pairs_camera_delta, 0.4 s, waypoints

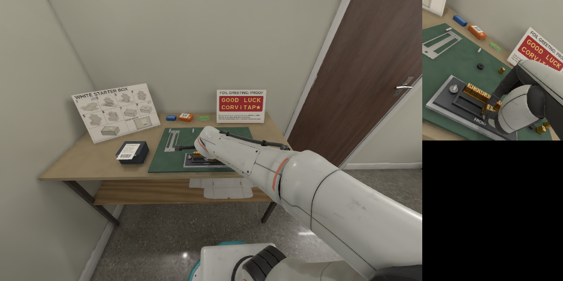R -22 76 716, -2 66 75, 3 -75 66, 0, tips 21 51 176, 23 81 177, 10 64 89, -14 60 80, -31 59 73. Base. Head -3 40. Camera 590, 0 -77 -64

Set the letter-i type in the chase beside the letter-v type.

position x=+0 y=+4 z=-2 rotation rx=-0.5 ry=+0.1 rz=-0.1 thumb thumb_x=+1 thumb_y=+13 thumb_z=-4 index index_x=+2 index_y=-11 index_z=-4 middle middle_x=+0 middle_y=+0 middle_z=+0 ring ring_x=+0 ring_y=+0 ring_z=+0 little little_x=+1 little_y=+0 little_z=+1 | base forward=+0 left=+0 turn_left=+0.0
